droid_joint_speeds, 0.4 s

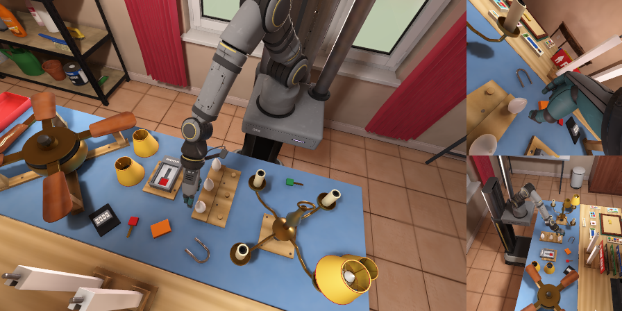R joints 33 30 3 115 81 17 -108, 483 -169 897, 0 0 -100, 100 2 0, 27, tips 13 12 104, 13 67 105, 5 37 63. Torso joints 586. Base. Camera 704 -23 1511, -54 -10 -83, -27 96 6

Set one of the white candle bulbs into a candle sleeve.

[-0.01, 0.28, 0.05, -0.01, 0.98, -0.03, -1.01, 0.65, 0.000, 0.000, 0.000, 0.000, 0.000, 0.000, 0.000, 0.000, 0.000, 0.000, 0.000, 0.000, 0.000]
